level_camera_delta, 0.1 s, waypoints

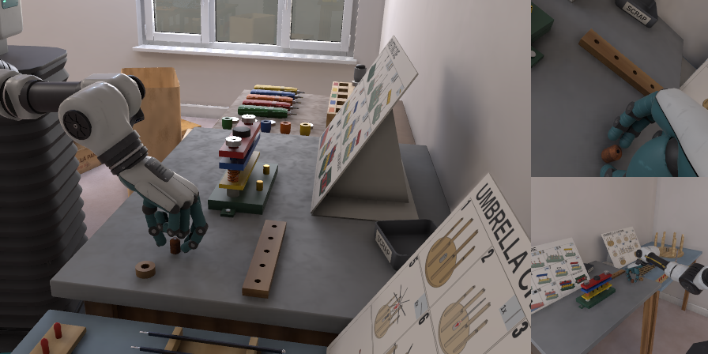R -128 410 697, 0 100 0, 99 0 -16, 26, tips 15 26 124, 23 67 125, 6 67 125, -10 40 66, -21 39 59. Base. Camera 1232, 1 40 92, 100 -3 0

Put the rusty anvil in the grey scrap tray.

R500499500500501501488t500505500i500493500m500493500r500500500l500500500 B500500500
